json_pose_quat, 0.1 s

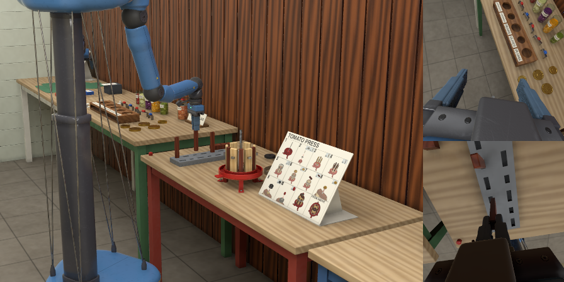R 512 -225 929, 0 0 -100, -45 -89 0, 11. L 460 512 1195, 53 41 -74, 62 -79 0, 94. Base. Camera -2069 -2100 1673, 80 55 -25, 57 -82 0
{"right": {"position": [0.512, -0.225, 0.929], "rotation": [0.000, 0.972, -0.233, 0.000], "gripper": 0.011}, "left": {"position": [0.460, 0.512, 1.195], "rotation": [0.117, -0.883, -0.303, -0.338], "gripper": 0.094}, "base": [0.000, 0.000, 0.000]}

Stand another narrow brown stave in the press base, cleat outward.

{"right": {"position": [0.503, -0.265, 0.942], "rotation": [0.001, 0.955, -0.296, 0.000], "gripper": 0.000}, "left": {"position": [0.460, 0.512, 1.196]}}
